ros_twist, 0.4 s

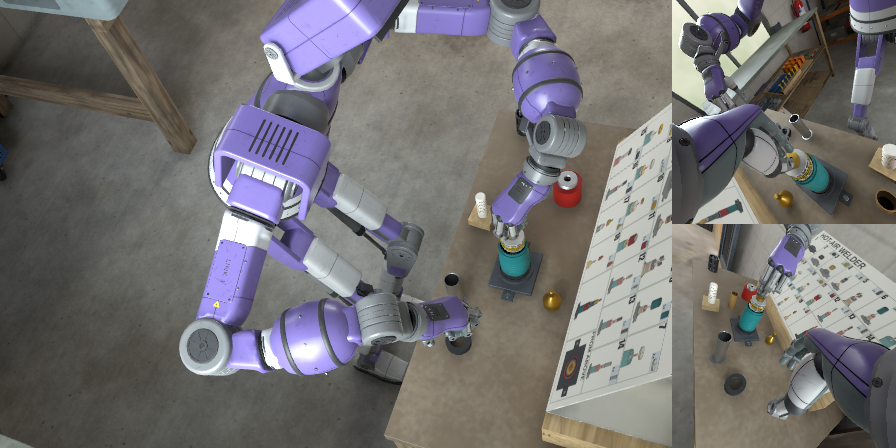R 382 -292 183, 1 0 -100, 71 71 1, 58, tips 15 10 124, 24 84 126, 6 83 125, -10 40 66. L 434 -50 179, -2 -1 -100, 54 84 -2, 7, tips 15 -36 124, 24 -58 126, 6 -58 126, -10 -40 66. Base. Camera 709 -817 1527, -38 42 -82, 91 35 -23

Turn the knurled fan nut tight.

right_twist: {linear: {x: 0.000, y: 0.000, z: 0.000}, angular: {x: 0.00, y: 0.00, z: 0.00}}
right_gripper: {position: 0.058}
right_thumb: {thumb_x: 0.000, thumb_y: 0.000, thumb_z: 0.000}
right_index: {index_x: 0.000, index_y: 0.000, index_z: 0.000}
right_middle: {middle_x: 0.000, middle_y: 0.000, middle_z: 0.000}
right_ring: {ring_x: 0.000, ring_y: 0.000, ring_z: 0.000}
left_twist: {linear: {x: -0.002, y: 0.001, z: 0.000}, angular: {x: 0.02, y: 0.00, z: 1.62}}
left_gripper: {position: 0.007}
left_thumb: {thumb_x: 0.000, thumb_y: 0.000, thumb_z: 0.000}
left_index: {index_x: 0.000, index_y: 0.000, index_z: 0.000}
left_middle: {middle_x: 0.000, middle_y: 0.002, middle_z: -0.001}
left_ring: {ring_x: 0.000, ring_y: 0.000, ring_z: 0.000}
cmd_vel: {linear: {x: 0.000, y: 0.000}, angular: {z: 0.000}}
